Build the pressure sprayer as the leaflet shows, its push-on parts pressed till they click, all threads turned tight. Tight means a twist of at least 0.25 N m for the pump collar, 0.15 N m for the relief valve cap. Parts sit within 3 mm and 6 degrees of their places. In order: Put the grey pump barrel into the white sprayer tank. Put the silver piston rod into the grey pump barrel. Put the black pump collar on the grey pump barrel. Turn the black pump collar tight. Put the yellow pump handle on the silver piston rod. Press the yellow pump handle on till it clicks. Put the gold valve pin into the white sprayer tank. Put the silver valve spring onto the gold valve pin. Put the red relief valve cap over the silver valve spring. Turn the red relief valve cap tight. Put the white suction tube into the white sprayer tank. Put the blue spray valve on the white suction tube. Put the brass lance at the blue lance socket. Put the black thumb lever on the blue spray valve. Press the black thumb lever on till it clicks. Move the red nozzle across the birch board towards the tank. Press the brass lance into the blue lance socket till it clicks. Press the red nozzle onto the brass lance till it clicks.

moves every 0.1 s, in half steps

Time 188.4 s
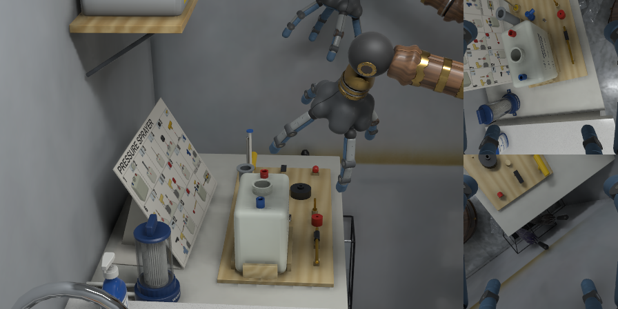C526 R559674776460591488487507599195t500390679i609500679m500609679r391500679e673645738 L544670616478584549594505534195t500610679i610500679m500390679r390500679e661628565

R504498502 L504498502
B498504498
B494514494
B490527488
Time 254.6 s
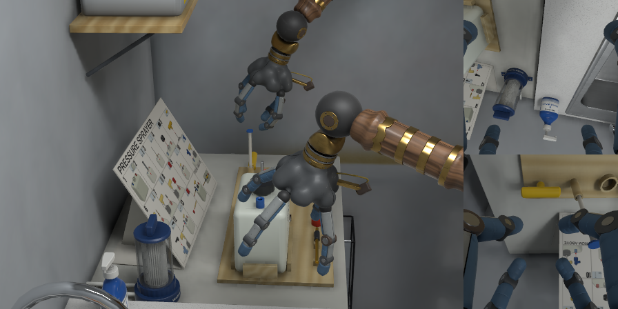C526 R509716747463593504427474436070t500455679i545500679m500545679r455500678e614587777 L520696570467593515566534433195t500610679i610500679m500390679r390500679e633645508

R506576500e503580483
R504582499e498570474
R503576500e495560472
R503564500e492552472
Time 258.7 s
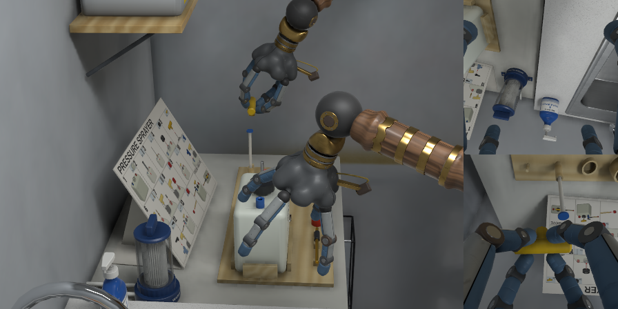C526 R510698735454589508430470435028t500478679i524499678m499526678r472501678e618586781 L520696570467593515566534433195t500610679i610500679m500390679r390500679e633645508

R509450405498500513500e486498488
R508456404496498510500e481504483
R508462401494498508500e481510480
R508468401493498507500t500504498i498502499m502497499r504498498e475512474
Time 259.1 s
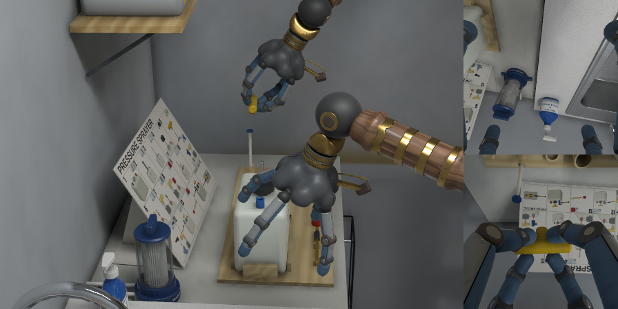C526 R510689716448585506433464435028t500478679i524499678m499526678r472501678e615587778 L520696570467593515566534433195t500610679i610500679m500390679r390500679e633645508

R508470398490496504500e471508470
R509476400490496501500e466508464
R507476397492498497500e460500458
R507480397494498494500e453498448
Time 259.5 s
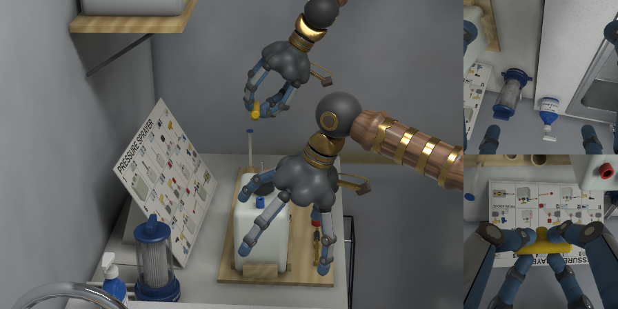C526 R512683691447585499434458437028t500478679i525500678m499526678r471501678e607588771 L520696570467593515566534433195t500610679i610500679m500390679r390500679e633645508

R505480395496498493500e449498438
R507486397497498489500e448498431
R505490395500500486500e445498419
R505492398505500487500e443500405
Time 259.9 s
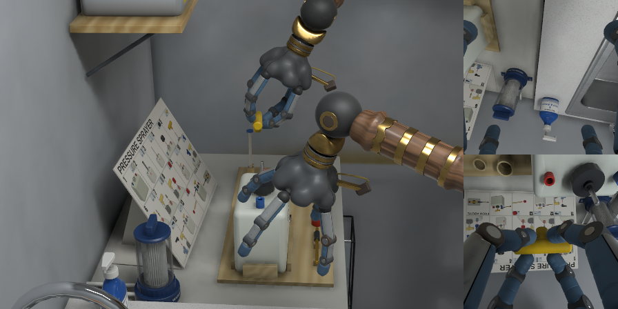C526 R512680668454589497432463437028t500478679i525500678m499526678r471501678e596587755 L520696570467593515566534433195t500610679i610500679m500390679r390500679e633645508

R507498405506500489500e449500405
R508504415507502490500e457504408
R506512434506502492500e468506423
R504520452504500496500
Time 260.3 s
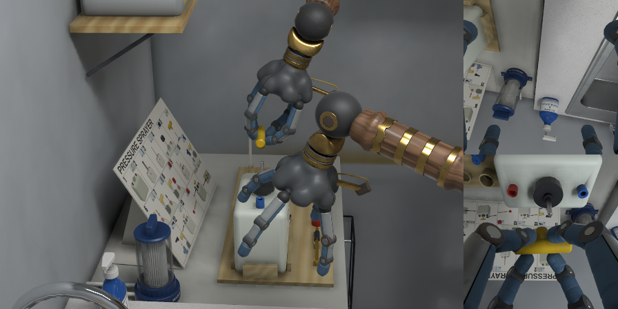C526 R513681650461592502429471436028t500478679i525500678m499526678r471501678e586587737 L520696570467593515566534433195t500610679i610500679m500390679r390500679e633645509

R503524477501500499500
R506522494
R504514502
Rt499504498m502495498r505497498
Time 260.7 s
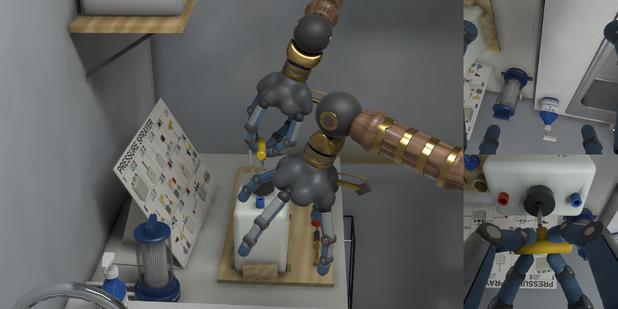C526 R513686646462593503428473436028t500478679i525500678m499526678r471501678e585590733 L520696570467593515566534433195t500610679i610500679m500390679r390500679e633646509

hold
hold
R507500502498506507500
R511502506498510513500
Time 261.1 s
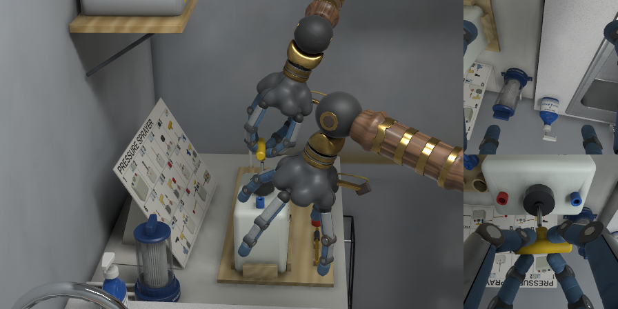C526 R513686646461592503428471437028t500478679i525500678m499526678r471501678e586591733 L520696570467593515566534433195t500610679i610500679m500390679r390500679e633646509

R508502506498506510500
R504498504
hold
hold
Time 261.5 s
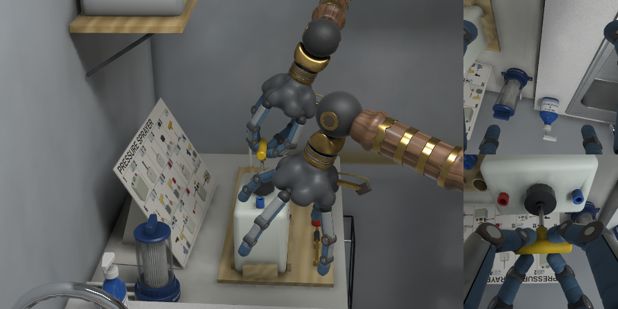C526 R514687646457590504427468440028t500478679i525500678m499526678r471501678e586592734 L520696570467593515566534433195t500610679i610500679m500390679r390500679e633646509

R503502500501502501500
R504506502503502503500
R504508502
R504510502
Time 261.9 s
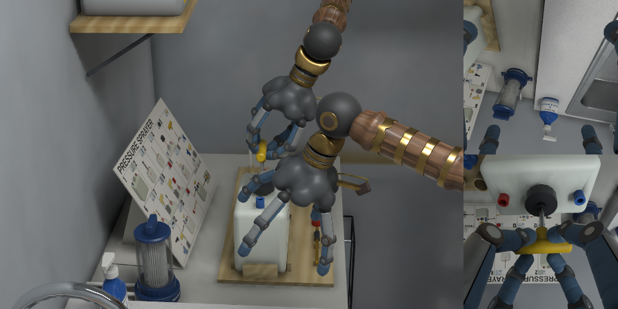C526 R514688646456590505427468440028t500478679i525500678m499526678r471501678e586593733 L520696570467593515566534433195t500610679i610500679m500390679r390500679e633646509

R504512502
R504512502e499504493
R504510502e497502491
R503508500
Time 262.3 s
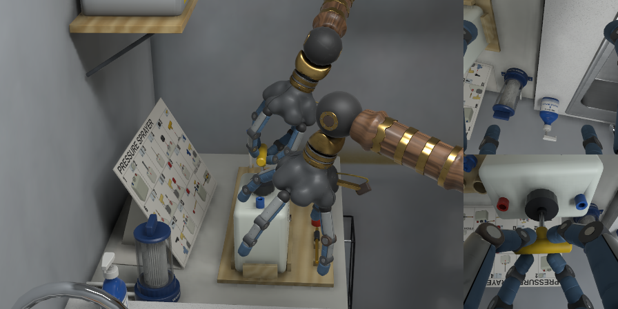C526 R514691647456590505427468440028t500478679i525500678m499526678r471501678e586594733 L520696570467593515566534433195t500610679i610500679m500390679r390500679e633645509

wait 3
R504500502t500502499i499501500m501497499r502498499
Rt500501500i499500500m500499500r501500500
R503500500t500499500i501500500m500501500r499500500
Rt500498500i502500500m500502500r498500500
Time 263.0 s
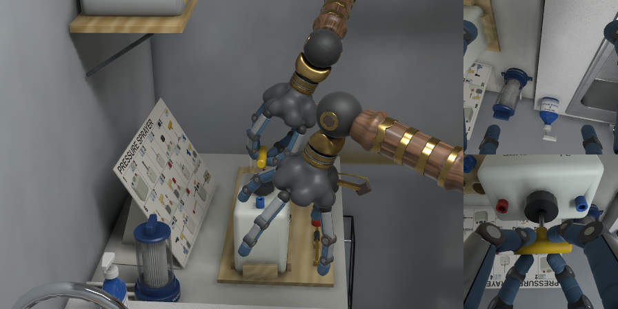C526 R514692646456590505427468440029t500478679i525500679m499527679r471502679e586594733 L520696570467593515566534433195t500610679i610500679m500390679r390500679e633646509

R503496500t500497500i503500500m501503500r498499500
R503492503499500499500t500497500i504500500m501503500r497499500
R500490503499500487500t500493500i505500500m501505500r495499500
R496486501499498476500i503500500m500502500r497499500
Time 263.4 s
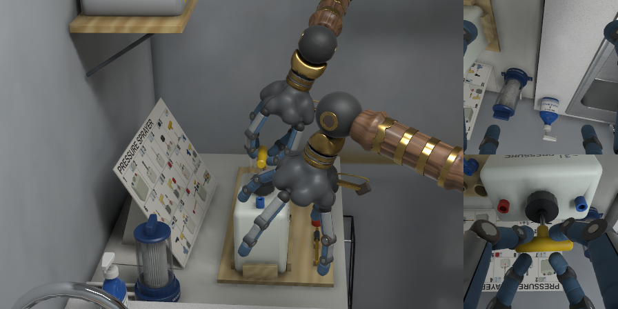C526 R513691647462592505425472440039t500472679i529500678m500531679r467501679e586594732 L520696570467593515566534433195t500610679i610500679m500390679r390500679e633646509

R494484500498498472500r500499500
R496486498496498470500m500499500r502500500
R497486500498498469500r503500500e488494464
R496486501498496469500e490492463
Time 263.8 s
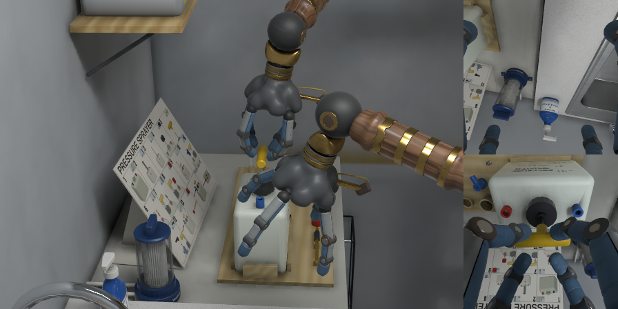C526 R512688646484599502422489439042t500470679i530500678m500531679r468500679e584592727 L520696570467593515566534433195t500610679i610500679m500390679r390500679e633646509

R496486501496496470500
R497488503496498473500
R500492500499500484500
R503496500500500494500
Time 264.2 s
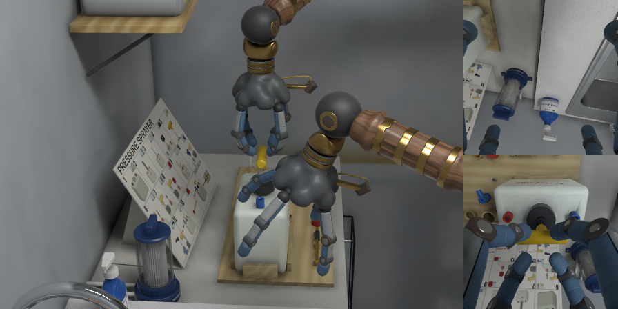C526 R512687646500600500422500438042t500470679i530500678m500531679r469500679e582592721 L520696570467593515566534433195t500610679i610500679m500390679r390500679e633645509

hold
hold
hold
hold
R503496500500498503500t500506500i495500500m500495500r505500500
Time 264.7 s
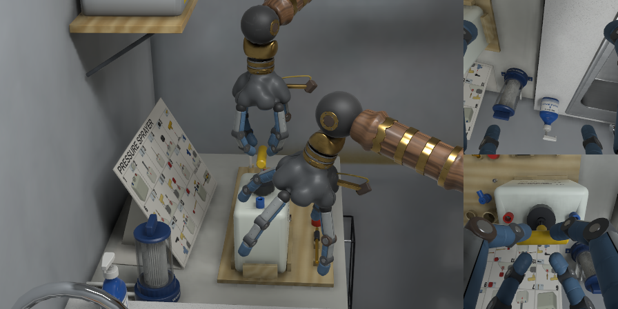C526 R512687646500600500422501438042t500470679i530500678m500531679r469500679e582592720 L520696570467593515566534433195t500610679i610500679m500390679r390500679e633645509

R503496500500496503500t500511500i490500500m500489500r511500500
R504498502500496500500t500512500i489500500m500488500r512500500
Rt500505500i489500500m500489500r512500500
R503500500t500505500i495500500m500494500r506500500
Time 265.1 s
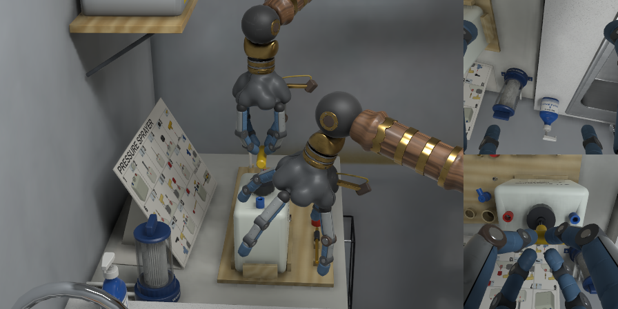C526 R512686646500600500423500436019t500481679i520500679m500520679r480500679e582592721 L520696570467593515566534433195t500610679i610500679m500390679r390500679e633645509

R503500500t500502499i499500499m500498499r502500499
R504500502t500508496i492500495m500491495r509500495
R504500502t500502500i498500500m500499500r501500500
R504502502t500505498i493500497m500492497r508500497
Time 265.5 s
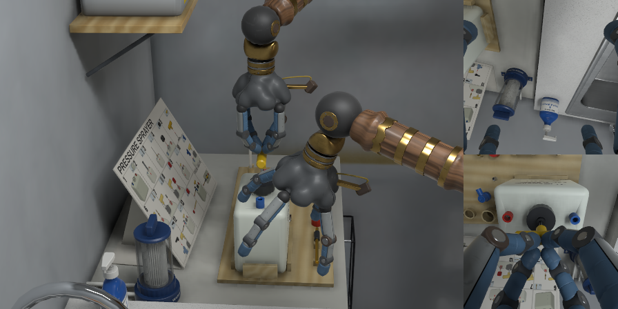C526 R512687646500600500423500436007t500486677i514500676m500513677r487500677e582593721 L520696570467593515566534433195t500610679i610500679m500390679r390500679e633645509

R503504500t500509495i486500492m500485492r514500492
R503508500t500498501i502500501m500502501r498500501
R504512502i504500503
R504514502
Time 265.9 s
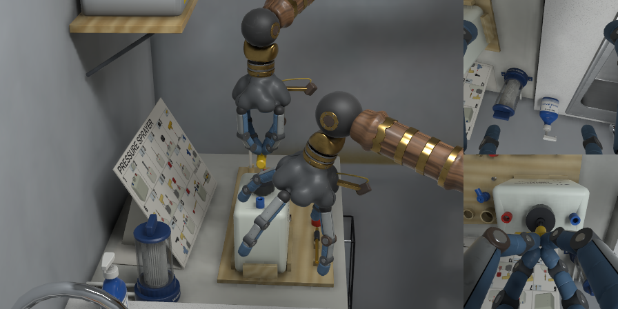C526 R512688646500600500423500436006t500486678i513499676m500511676r488500676e582593720 L520696570467593515566534433195t500610679i610500679m500390679r390500679e633645509

R504520502i503501503m500506503r495500503
R504524502i504501503
R504530502i505501504m500507504r494501504
Ri506502504m501508504
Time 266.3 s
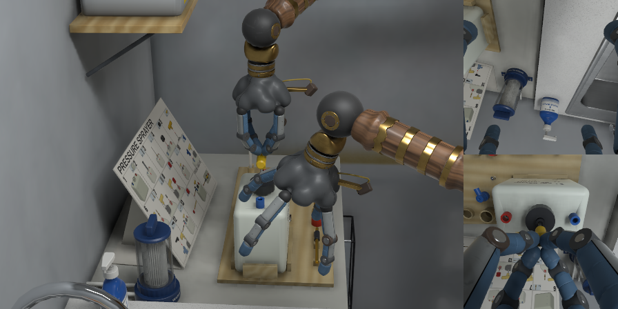C526 R512688646499600500423499436008t500484679i512499677m500512676r488499676e582594720 L520696570466593515566535433195t500610679i610500679m500390679r390500679e633645509

R506528503m501508505r493501505
R506520503i508502505m501509505r492501505
R506510503m501510505r491501505
R504504502i509502505m500510505r490501505e499494496
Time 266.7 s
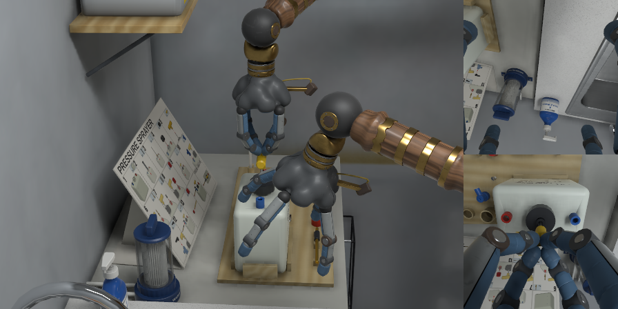C526 R512688646500600500423500436009t500484679i513499677m500513677r488500677e582594720 L520696570467593515566534433195t500610679i610500679m500390679r390500679e633646509

R504498502m500510505r490501505
R506490500i510502505m500501501r499500501
R507488499m500496498r504500498
R506490500i502501500m500494497r505499497
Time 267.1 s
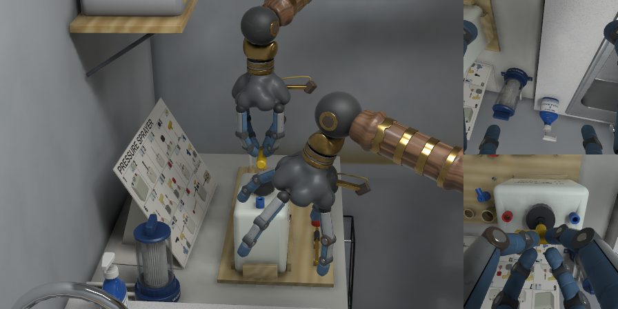C526 R512687646500600500423500436017t500484679i521501682m500521681r480501681e582592720 L519696570467593515566534433195t500610679i610500679m500390679r390500679e633646508

Ri496499497
Ri494499497r502500499
hold
R504500502
